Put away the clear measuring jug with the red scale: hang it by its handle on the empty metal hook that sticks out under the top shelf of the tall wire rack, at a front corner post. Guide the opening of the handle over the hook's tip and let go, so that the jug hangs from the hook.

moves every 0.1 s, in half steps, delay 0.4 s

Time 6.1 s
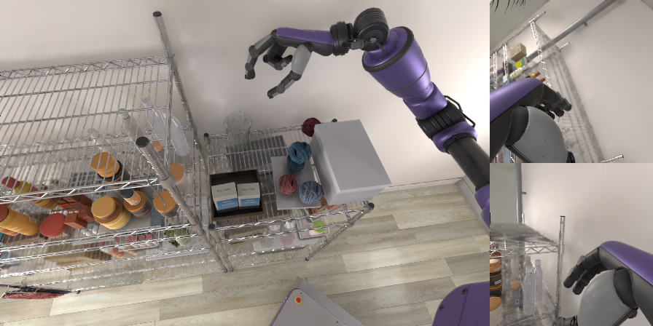C559 R511638411443578472426466558069t527535718i542630719m511630719r483570616l463568604e677666389 L416581236527499596594481473168t526519716i537318718m507317719r478316713l451319680e448683101

R476600500510502486500
R479598498507502493500
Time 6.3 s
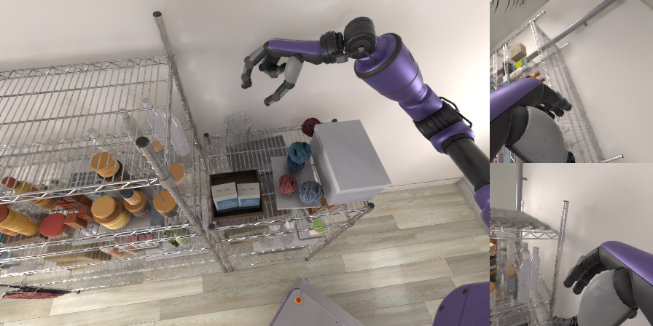C559 R509649412449583477424469557070t526534718i542630719m511630719r483570616l463568604e675667389 L416581236527499596594481474168t526519716i537318718m507317719r478316713l451319680e448683101

R481590496
R486572497
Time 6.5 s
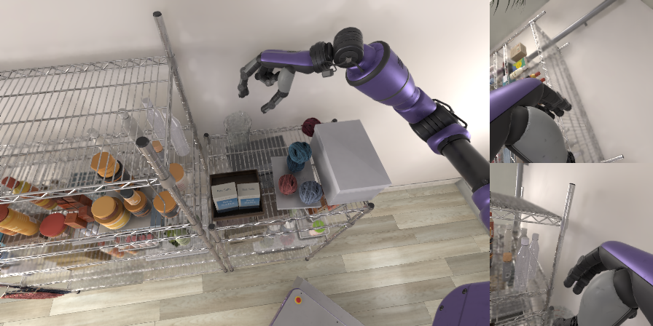C559 R506661414454587482422471556070t526534718i542630719m511630719r483570616l463568604e673669389 L416581236527499596594481474168t526519716i537318718m507317719r478316713l451319680e448683101

R492550496
R497526495
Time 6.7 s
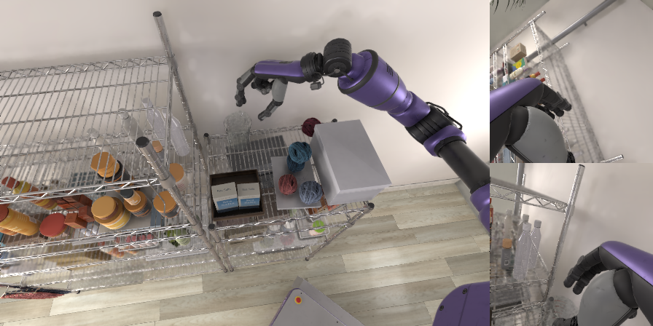C559 R503672414459590484421474556070t526534718i542630719m511630719r483570616l463568604e670671388 L416581236527499596594481473168t526519716i537318718m507317719r478316713l451319680e448683101

R499508496
R502498496
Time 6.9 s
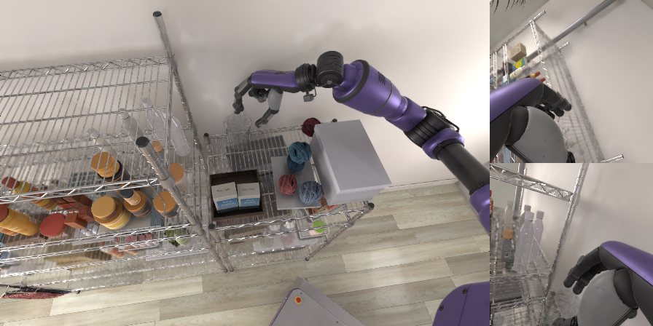C559 R501681414459590485421473555070t526534718i542630719m511630719r483570616l463568604e670675387 L416581236527499596594481473168t526519716i537318718m507317719r478316713l451319680e448683101

hold
hold
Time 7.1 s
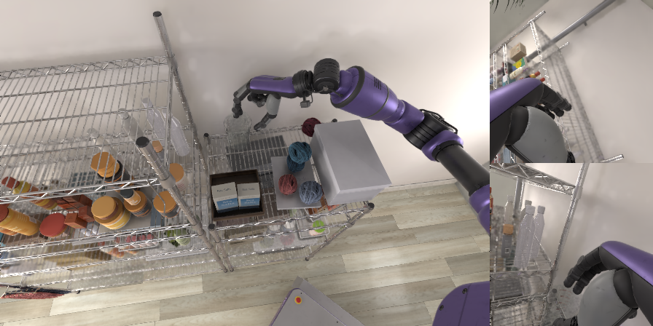C559 R500686414459590485421473555070t526534718i542630719m511630719r483570616l463568604e671677386 L416581237527499596594481473168t526519716i537318718m507317719r478316713l451319680e448683101

hold
hold
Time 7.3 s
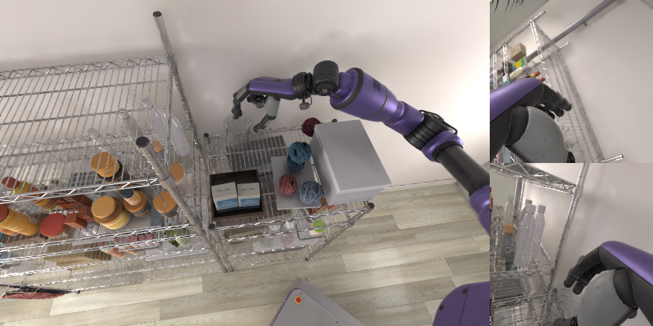C559 R500687414458590485421473555070t526534718i542630719m511630719r483570616l463568604e671678386 L416581236527499596594481473168t526519716i537318718m507317719r478316713l451319680e448683101

R506496498
hold
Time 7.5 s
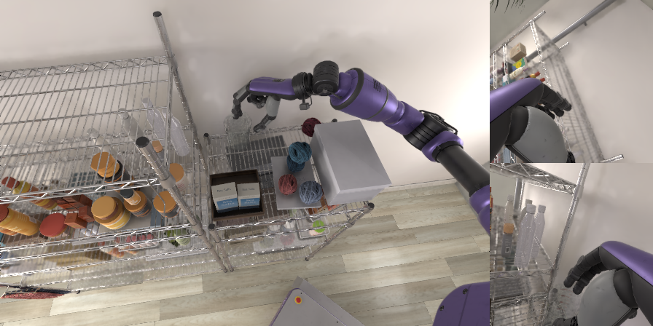C559 R500687414459590485421473555070t526534718i542630719m511630719r483570616l463568604e671678386 L416581236527499596594481473168t526519716i537318718m507317719r478316713l451319680e448683101

hold
R503496498
hold
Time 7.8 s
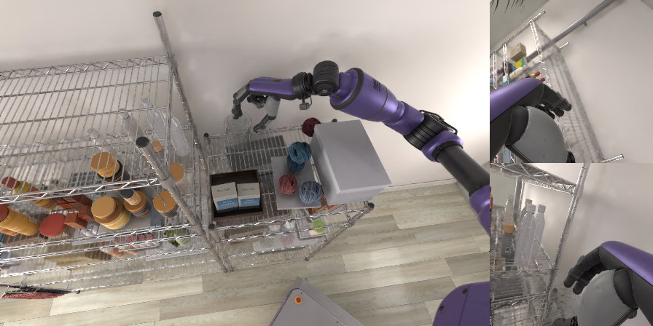C559 R500687414459590485421473555070t526534718i542630719m511630719r483570616l463568604e671678386 L416581236527499596594481473168t526519716i537318718m507317719r478316713l451319680e448683101

R503498498t500507500i500495500m500494500
R503504498t500513500i500489500m500488500
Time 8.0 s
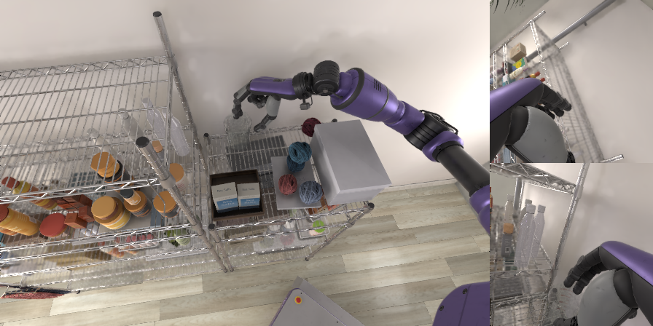C559 R500687414459590486421473555070t526534718i542630719m511630719r483570616l463568604e672678386 L416581236527499596594481473168t526519716i537318718m507317719r478316713l451319680e448683101

R504508499t500513500i500489500m500488500
R504510499t500511500i500488500m500488500
R504508499t500500499i500499500m500499500
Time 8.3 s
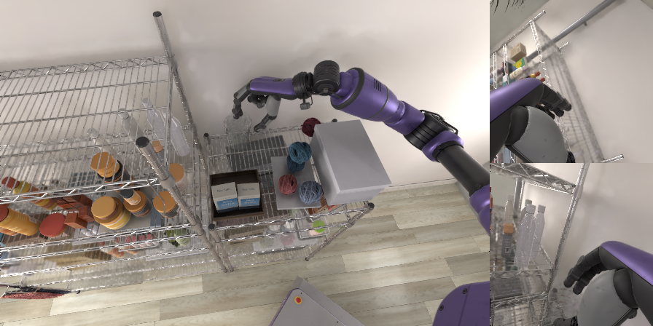C559 R500686414459590485421473555070t526534718i542630719m511630719r483570616l463568604e671678386 L416581236527499596594481473168t526519716i537318718m507317719r478316713l451319680e448683101

R506508498t501510497i499495499m500494498r500500497l500501497
R506508498t500503500i500495500m500496500r499500500l500501500
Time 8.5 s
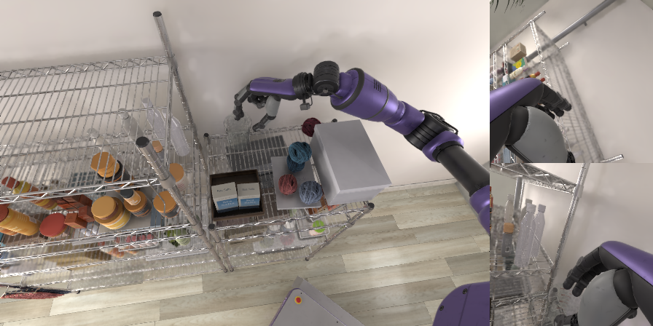C559 R500687413459590485421473555052t527543718i542622719m511621719r483570616l463568604e672678386 L416581236527499596594481473168t526519716i537318718m507317719r478316713l451319680e448683101

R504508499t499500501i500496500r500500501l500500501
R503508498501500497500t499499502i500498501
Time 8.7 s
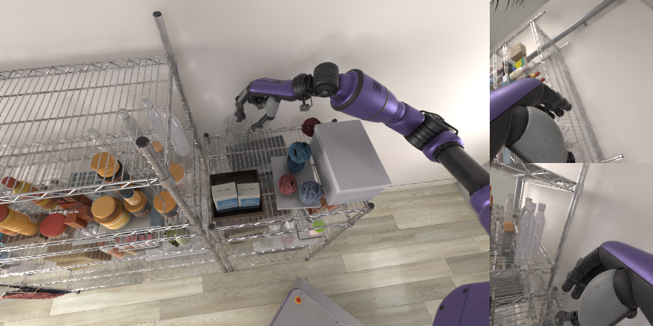C559 R500689414459590485421473555039t527549718i542615719m511614719r483570616l463568604e672679386 L416581236527499596594481473168t526519716i537318718m507317719r478316713l451319680e448683101

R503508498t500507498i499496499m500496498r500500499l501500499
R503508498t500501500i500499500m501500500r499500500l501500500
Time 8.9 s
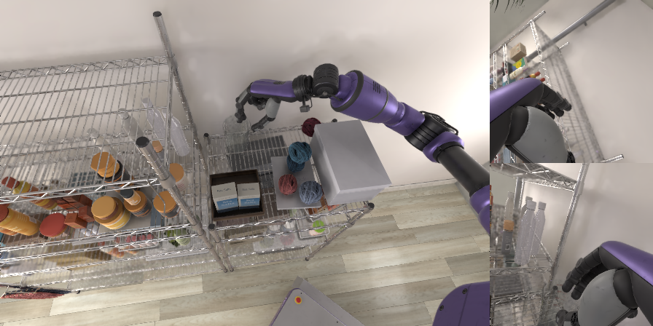C559 R501690414459590485421473555039t527550717i541616719m511615719r483571615l463568603e673679386 L416581236527499596594481473168t526519716i537318718m507317719r478316713l451319680e448683101

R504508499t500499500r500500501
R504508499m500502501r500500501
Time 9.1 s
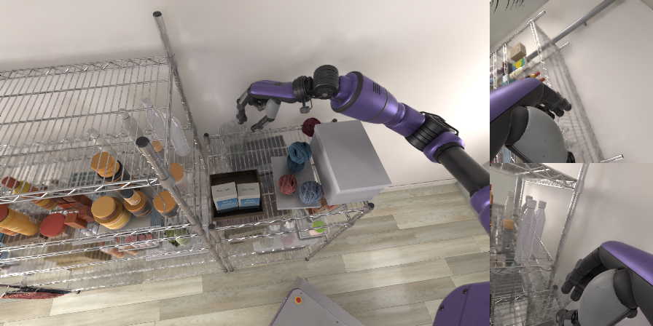C559 R501691414459590486421473555034t527551717i541612719m511611719r483570615l463569604e673679386 L416581236527499596594481473168t526519716i537318718m507317719r478316713l451319680e448683101

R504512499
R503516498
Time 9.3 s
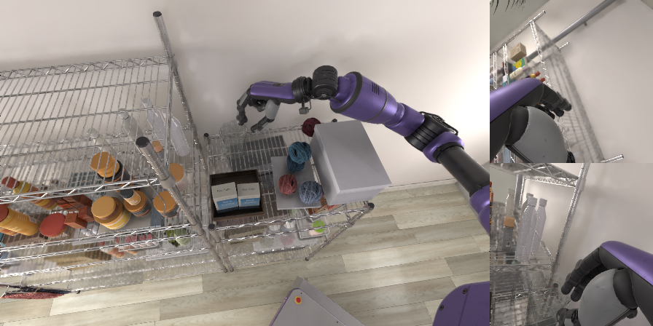C559 R501692414460590486421474555030t527554717i541610719m511609719r483570615l463569604e673679386 L416581236527499596594481473168t526519716i537318718m507317719r478316713l451319680e448683101

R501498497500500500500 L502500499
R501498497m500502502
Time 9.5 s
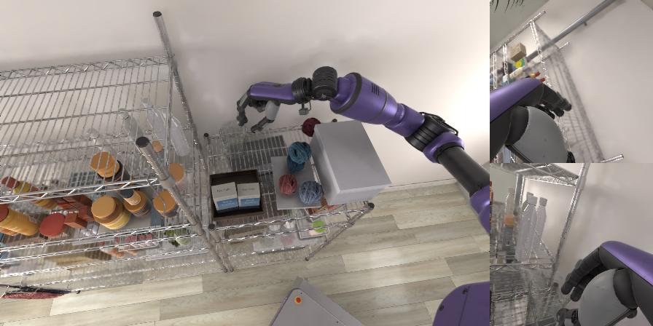C559 R501693414460590486421473555030t526554717i541610719m512609718r483570616l463568604e673680385 L416581236527499596594481473168t526519716i537318718m507317719r478316713l451319680e448683101

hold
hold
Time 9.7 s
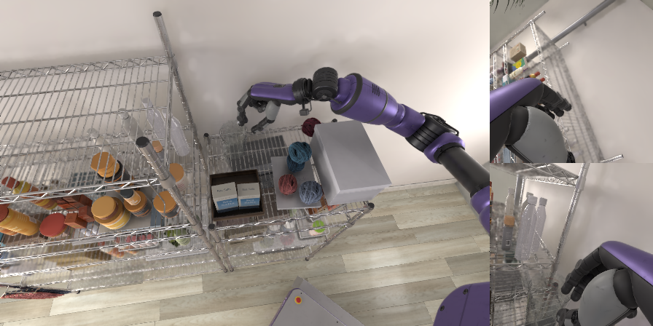C559 R501693414459590486421473555031t526553717i541610719m511609718r483570616l463568604e674680385 L416581236527499596594481473168t526519716i537318718m507317719r478316713l451319680e448683101

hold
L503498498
